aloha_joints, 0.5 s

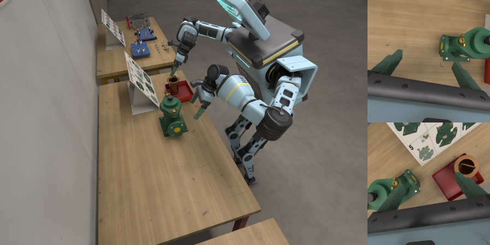R joints 126 44 -87 121 -106 98 97, 500 -204 1057, 44 -16 -88, -38 -93 -2, 110. L joints 117 51 -77 126 -107 89 66, 493 190 1055, 49 -7 -87, -15 -99 0, 110. Torso joints 421. Base. Camera 723 922 1703, -17 -70 -69, -96 27 -5
[2.046, 0.882, -1.336, 2.201, -1.872, 1.562, 1.146, 1.00, 2.208, 0.770, -1.520, 2.114, -1.844, 1.713, 1.689, 1.00, 0.421, 0.000, 0.000, 0.000]

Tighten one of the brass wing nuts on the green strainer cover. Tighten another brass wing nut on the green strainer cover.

[2.047, 0.881, -1.336, 2.199, -1.871, 1.563, 1.144, 1.00, 2.213, 0.819, -1.522, 2.176, -1.875, 1.696, 1.592, 1.00, 0.421, 0.000, 0.000, 0.000]
